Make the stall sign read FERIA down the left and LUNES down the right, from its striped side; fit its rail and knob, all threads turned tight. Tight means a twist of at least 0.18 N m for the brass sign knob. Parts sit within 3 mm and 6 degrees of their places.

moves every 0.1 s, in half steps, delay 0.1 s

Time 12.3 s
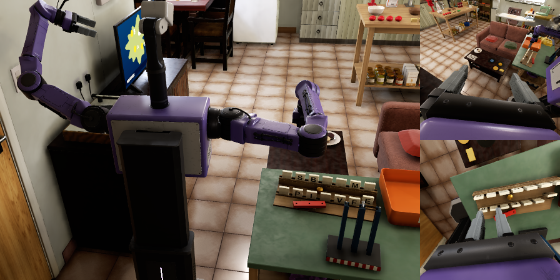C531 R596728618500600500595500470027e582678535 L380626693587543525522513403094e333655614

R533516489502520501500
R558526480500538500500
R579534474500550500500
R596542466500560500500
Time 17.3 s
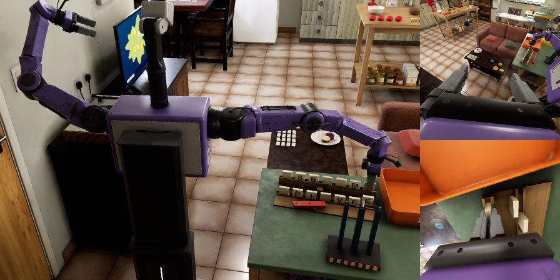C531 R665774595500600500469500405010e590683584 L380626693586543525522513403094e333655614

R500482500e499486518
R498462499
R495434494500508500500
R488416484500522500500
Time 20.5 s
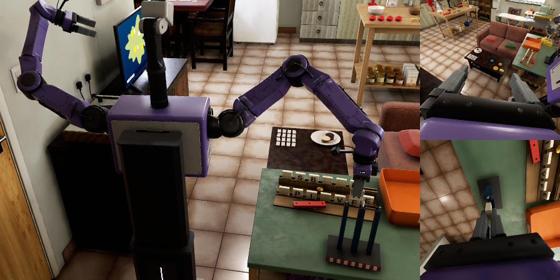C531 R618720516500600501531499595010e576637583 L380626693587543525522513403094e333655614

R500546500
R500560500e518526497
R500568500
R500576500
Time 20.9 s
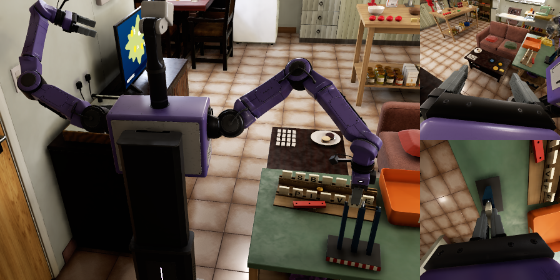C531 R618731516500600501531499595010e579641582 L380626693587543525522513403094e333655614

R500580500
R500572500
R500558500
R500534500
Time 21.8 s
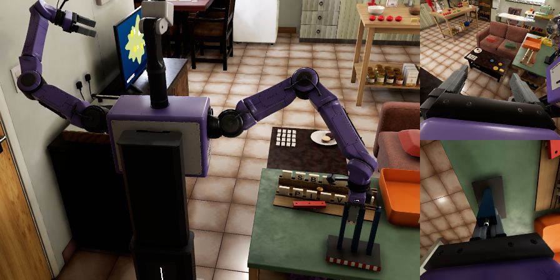C531 R618746516500600501531499595010e583647578 L380626693587543525522513403094e333655614

hold
hold
hold
R500488500
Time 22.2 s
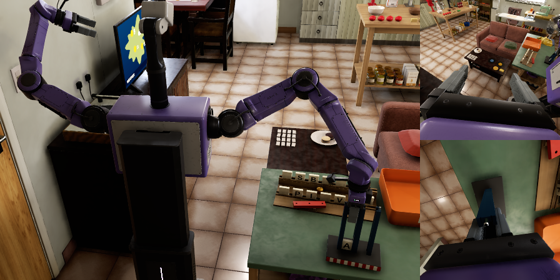C531 R618746516500600501531499595024e583647578 L380626693587543525522513403094e333655614

R500470500
R500444500
R500420500
R498402501500500500503e476466524
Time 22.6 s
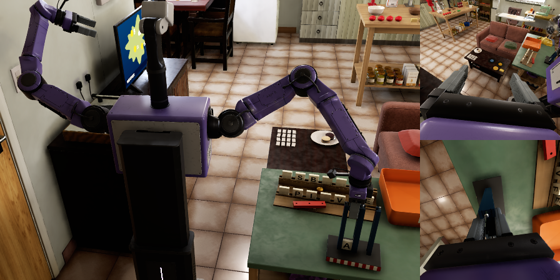C531 R619737516501600501531499595024e581643580 L380626693586543525522513403094e333655614

R498396506
R495414530
R488446567
R482486599
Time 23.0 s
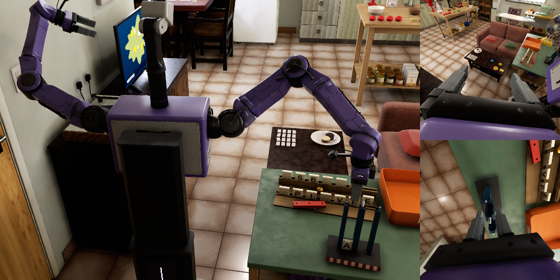C531 R617721521501600501531499595027e575636587 L380626693586543525522513403094e333655614

R480522613e459488580
R480548613
R480566607
R482574601
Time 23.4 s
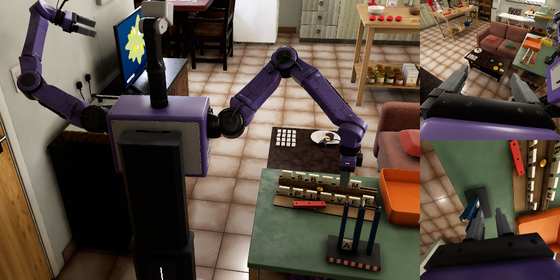C531 R614728542501600500531500595027e567635600 L380626693586543525522513403094e333655614

R482576599
R482574599e480516546
R482574599
R480574600
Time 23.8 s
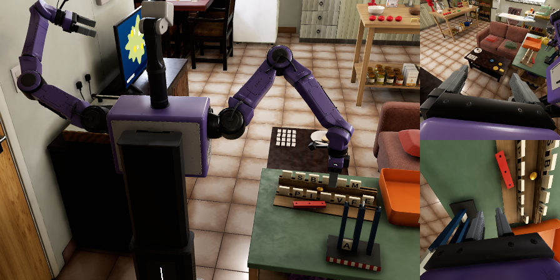C531 R610742560500600500531500595027e563637609 L380626693586543525522513403094e334655614

R482574601
R482574599
R483574597e490526534
R482576593
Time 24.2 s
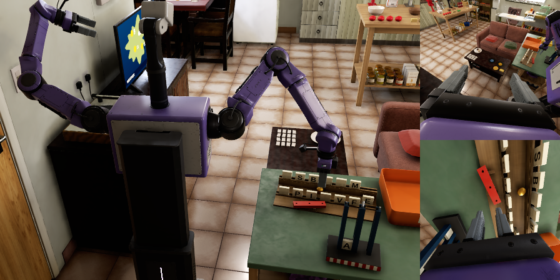C531 R607756578500600500531500595027e561641615 L380626693586543525522513403094e334655614

R485582585
R488578567
R493566544
R497544522
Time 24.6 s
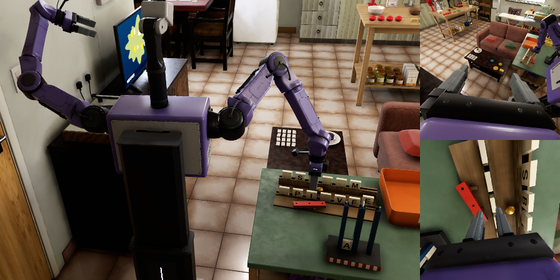C531 R604770592500600500531500595027e562648619 L380626693586543525522513403094e334655614

hold
hold
hold
hold
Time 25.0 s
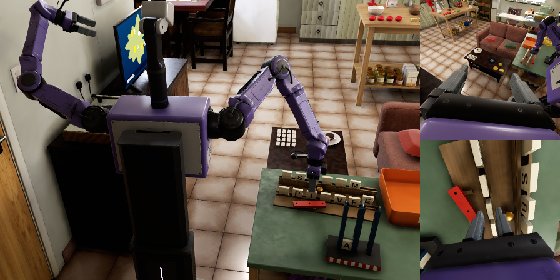C531 R604773592500600501531499595027e564649618 L380626693586543525522513403094e334655614

R500500500
R500508500e500510506
R500522500499498502500
R500534500
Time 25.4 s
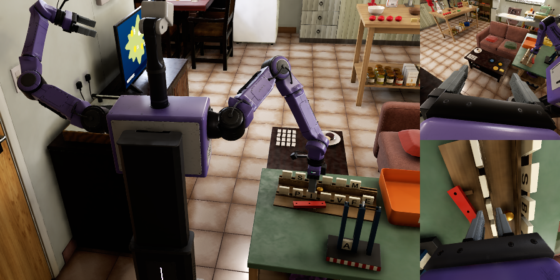C531 R604774592500600501531499595027e564649619 L380626693587543525522513403094e334655614

R500540500
R501532498
hold
hold
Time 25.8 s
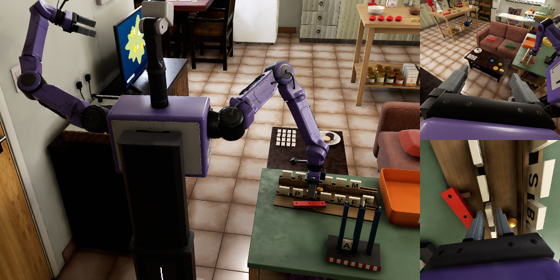C531 R604780592499600500530500595027e567655618 L380626693586543525522513403094e333655614

hold
R500500500500500500473
hold
hold
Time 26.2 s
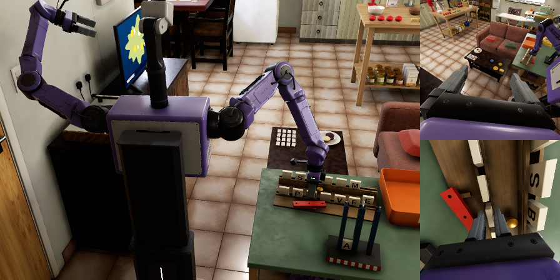C531 R604780592500600500530500595011e567655618 L380626693587543525522513403094e333655614

R500500500
R500498500
R500480500
R500460500
R501432498
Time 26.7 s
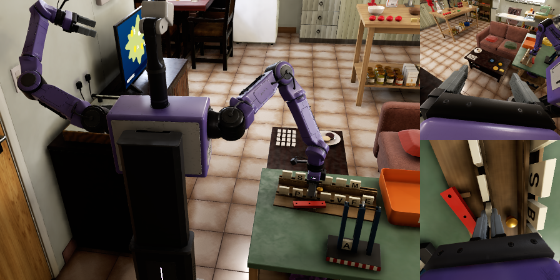C531 R604778592500600500530500595010e566652618 L380626693586543525522513403094e333655614

R500414492e455448509
R505404470e460448502
R508406446
R513416422
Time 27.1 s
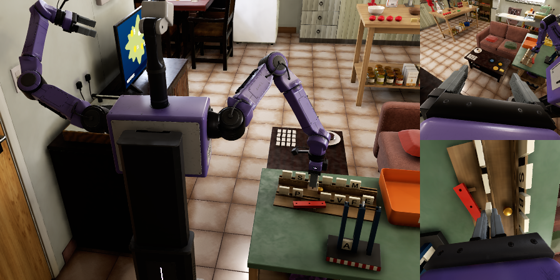C531 R605763589500600500530500595010e559643618 L380626693587543525522513403094e333655614

R517424409
R520428400
R518428399e511482470
R518428399e513486471
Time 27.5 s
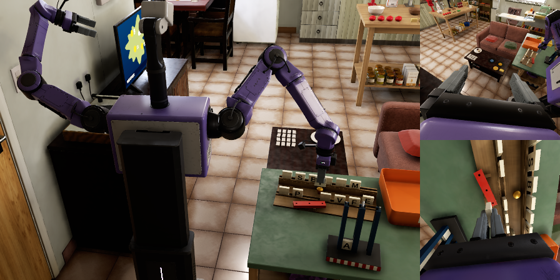C531 R608748573500600501530499595010e560637612 L380626693587543525522513403094e333655614

R518426401498500499500e516488469
R520428401e520486462
R518428401e520488460
R518430401e524490455
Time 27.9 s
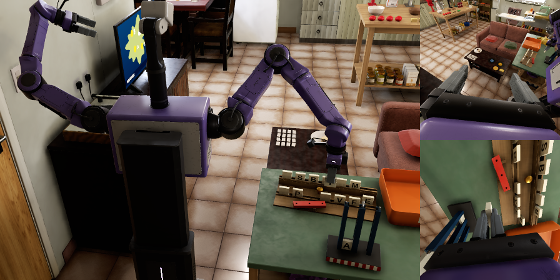C531 R611735555500600501530500595010e564634605 L380626693587543525522513403094e333655614

R518428401e523492453
R518428401e525492447
R518434399e528496442
R519454395e535504433
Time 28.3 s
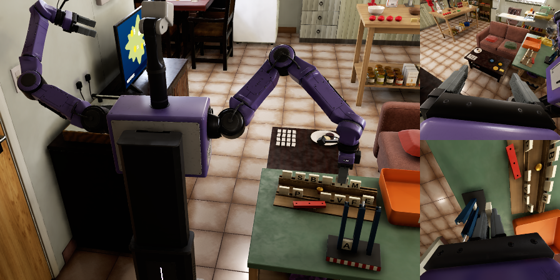C531 R615721536500600501530499595010e568633595 L380626693587543525522513403094e333655614

R519480395e540514429
R516502413e536520438
R512512439
R507512469
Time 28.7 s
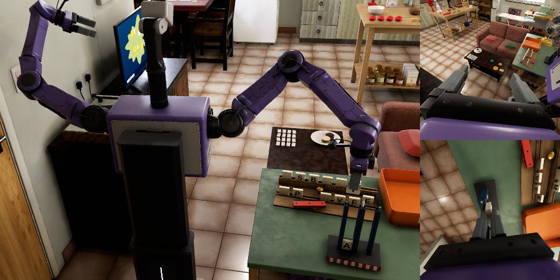C531 R618718519499600501530499595010e575635584 L380626693587543525522513403094e334655614

hold
R500500500
hold
hold
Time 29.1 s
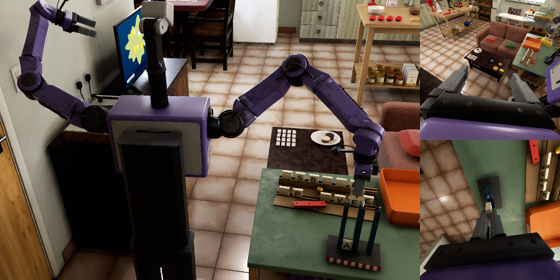C531 R619719516500600500530500595010e576636583 L380626693587543525522513403094e334655614

R500510500500502500505
R498522499
R498536499
R498546499
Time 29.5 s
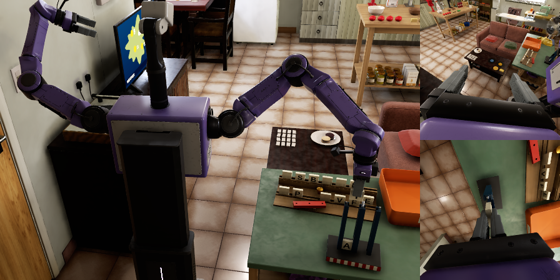C531 R619720516500600500531500595010e576637583 L380626693586543525522513403094e334655614

R500560500
R500570500
R500578500
R500580500e522534488
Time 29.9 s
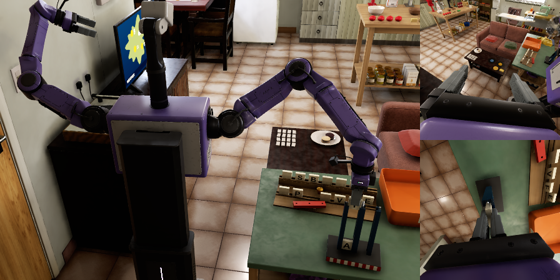C531 R618732516500600500531500595010e580641580 L380626693587543525522513403094e334655614

R500572500
R500556500
R500534500
hold
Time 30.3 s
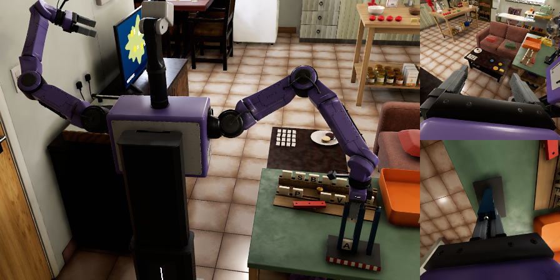C531 R618745516500600500531500595010e583646578 L380626693586543525522513403094e334655614

R500502500
hold
hold
R500500500500500500514
hold
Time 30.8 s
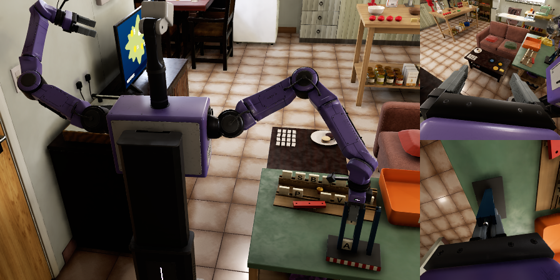C531 R618746516500600500531500595011e583646578 L380626693586543525522513403094e334655614

hold
hold
R500488500
R500468500
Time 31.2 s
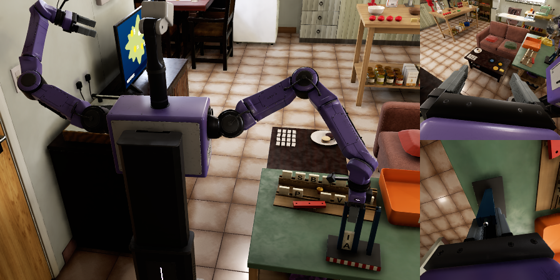C531 R618746516500600500531500595024e583646578 L380626693587543525522513403094e334655614

R500442500
R500418500
R497402503500500500503
R495396509e471462527
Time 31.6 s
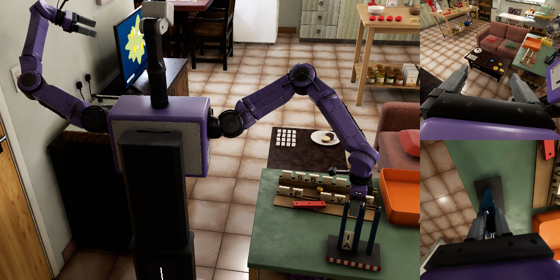C531 R619734516500600500531500595025e579640581 L380626693586543525522513403094e334655614

R484414533
R469446568
R454484597
R447514611e445478586
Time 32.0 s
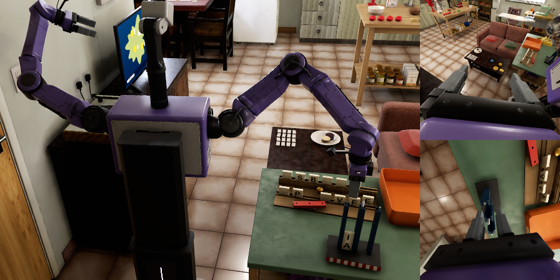C531 R615720524500600500531500595027e570633591 L380626693586543525522513403094e333655614

R445536611e448490580
R449554606e454498570
R451564600e455500559
R453568599e457500552
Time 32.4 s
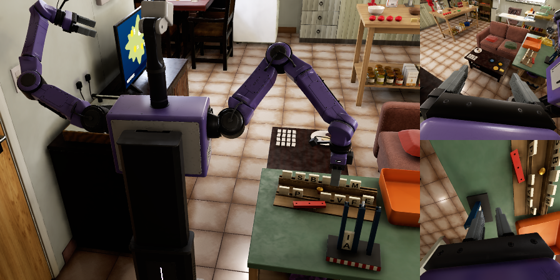C531 R605727544500600500531500595027e561632605 L380626693586543525522513403094e333655614

R451568598e458502548
R451566600502498501500e460502542
R451566600
R451564600
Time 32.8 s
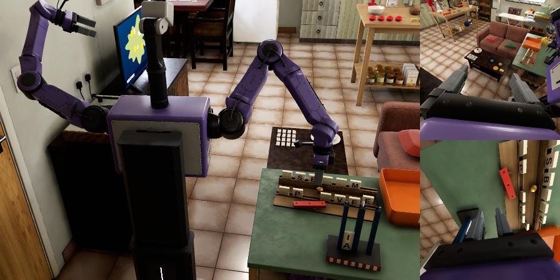C531 R597738560500600500531500595027e555632612 L380626693586543525522513403094e333655614

R451566598
R454564597e468508530
R453566599
R453564599
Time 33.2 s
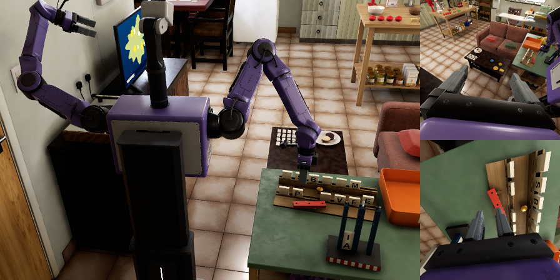C531 R587752580500600500530500595027e547634619 L380626693586543525522513403094e333655614

R454570595
R460576584e503530526
R468576565
R478564544
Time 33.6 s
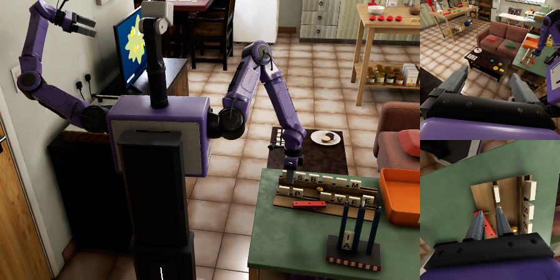C531 R579765597500600500530500595027e546639624 L380626693586543525522513403094e333655614

R491544524
R497522510
hold
hold
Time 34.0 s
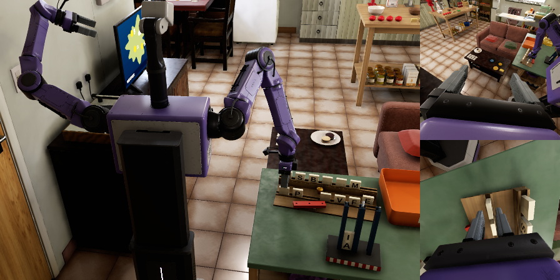C531 R577773601500600500530500595027e549642625 L380626693586543525522513403094e333655614

hold
hold
R502514501
R502528499
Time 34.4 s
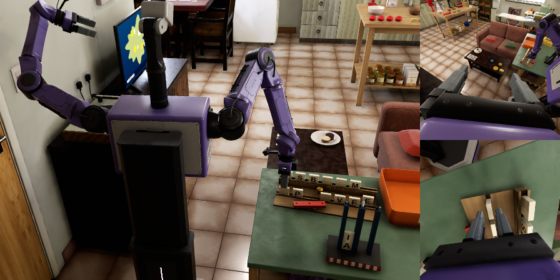C531 R577773601500600500530500595027e550643625 L380626693587543525522513403094e333655614

R501538498
R501536498
R500524500
R502510501500500500473
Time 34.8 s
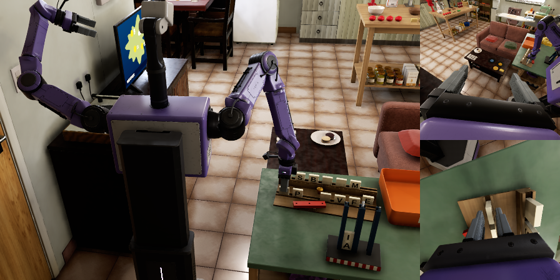C531 R577779601500600500530500595027e553647626 L380626693586543525522513403094e333655614

hold
hold
hold
R500496500
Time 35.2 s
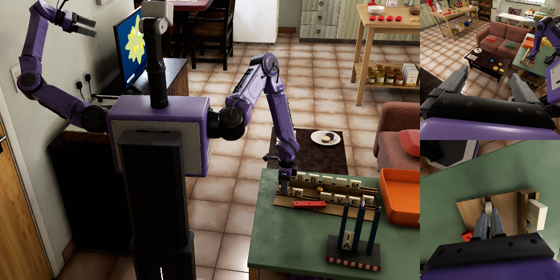C531 R577780601500600500530500595010e554648626 L380626693587543525522513403094e333655614

R500480500
R500458500e475464494
R501430496500504500500e458442487
R503410489500512500500e445430481
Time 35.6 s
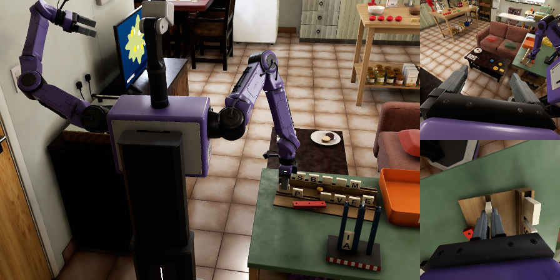C531 R577773601500600500531500595010e550643625 L380626693586543525522513403094e333655614

R514404467500538500500e454434473
R528412442498566499500e470450474
R540422418498592501500e493468475
R546432405499604502500e509482478
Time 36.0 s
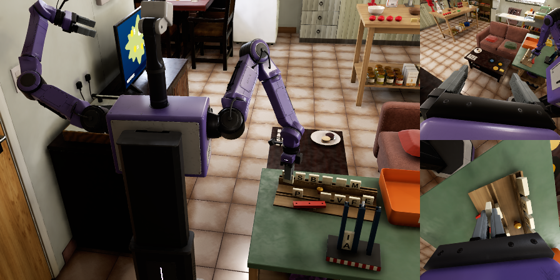C531 R581757592500600500562500579010e543632620 L380626693587543525522513403094e333655614

R549436400499612502500e518492481
R549436400500614500500e524498482
R549434400498614499500e528502483
R547434399498614499500e535504481
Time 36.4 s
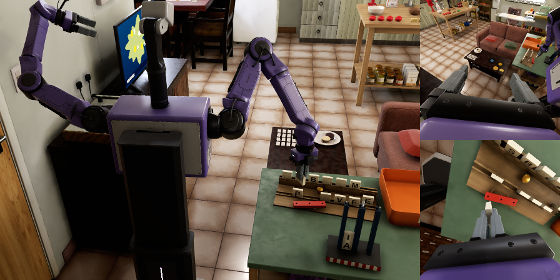C531 R590745574500600501598500519010e548631616 L380626693587543525522513403094e334655614

R547436399498614501500e542508479
R550436398498614501500e547510475
R550436398498614499500e549512471
R549436400498614499500e550512465
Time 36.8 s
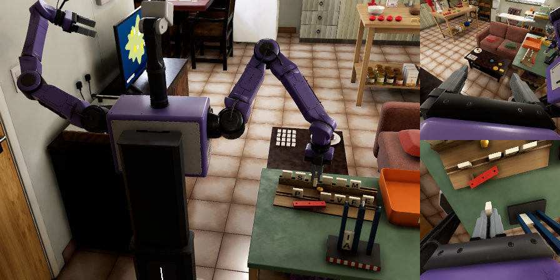C531 R599733556499600500586501449010e556632611 L380626693587543525522513403094e333655614

R547434401498614499500e552512459
R547434399500614500500e552512451
R548438397500612500500e553512443
R550448398498610499500e555516435
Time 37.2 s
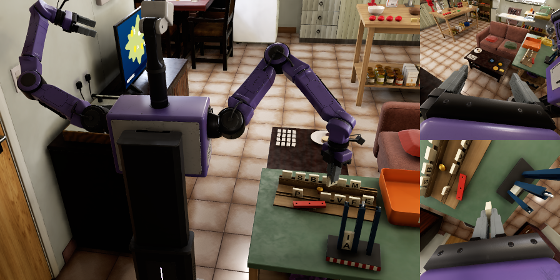C531 R607722540500600501539501408010e563634605 L380626693587543525522513403094e333655614

R550472398498596499500e557522430
R548496404498580499500
R538512422500558500500
R528514444498538499500
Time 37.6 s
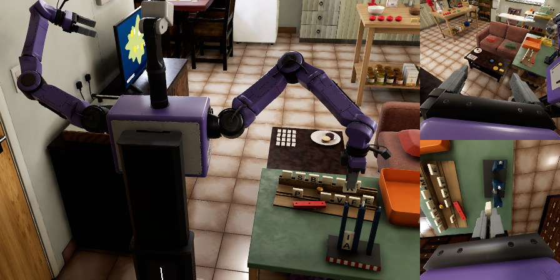C531 R616717522499600500482500402010e574637592 L380626693587543525522513403094e333655614

R515510471498520499500
hold
R500500500
hold
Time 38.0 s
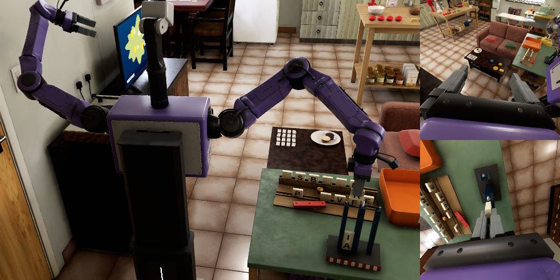C531 R619719516499600500469500405010e578640586 L380626693587543525522513403094e333655614

hold
R498510499501500498505
R498520499
R498534501
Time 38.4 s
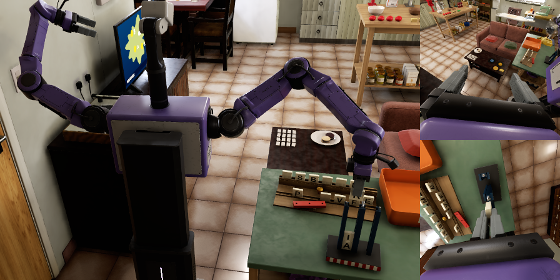C531 R618720516500600500469500405010e578641586 L380626693586543525522513403094e333655614

R498546501
R499560502
R500570500
R500578500e520532489
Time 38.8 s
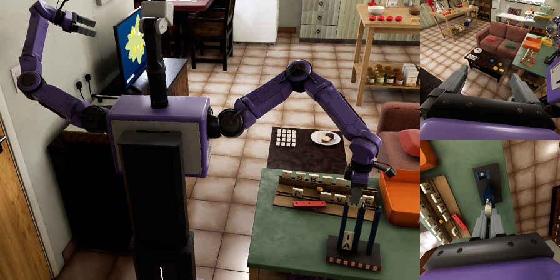C531 R618729516500600500469500405010e580642585 L380626693587543525522513403094e333655614

R500580500
R500572500
R500558500
R500534500
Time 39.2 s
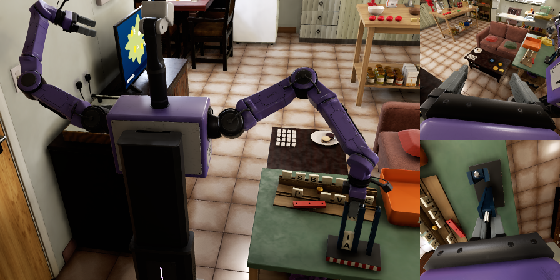C531 R618743516500600500469500405010e583648582 L380626693586543525522513403094e333655614

R500514500
hold
hold
hold
R500500500500500500514
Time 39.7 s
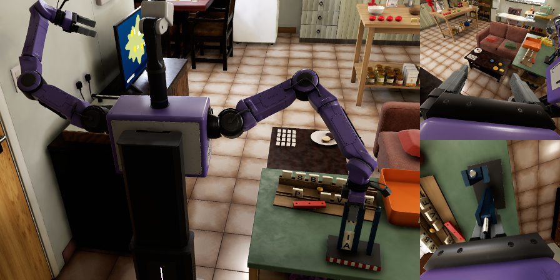C531 R618746516500600500469500405010e584650581 L380626693587543525522513403094e333655614

hold
hold
hold
R500496500
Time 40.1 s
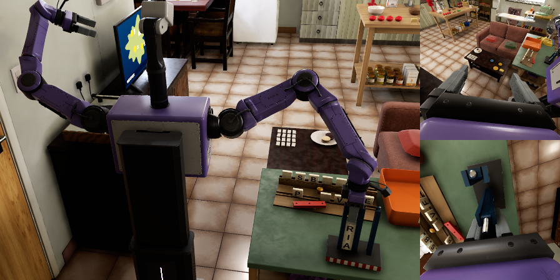C531 R618746516500600500469500405024e584650581 L380626693586543525522513403094e333655614

R500480500
R500458500
R500432500
R500412500
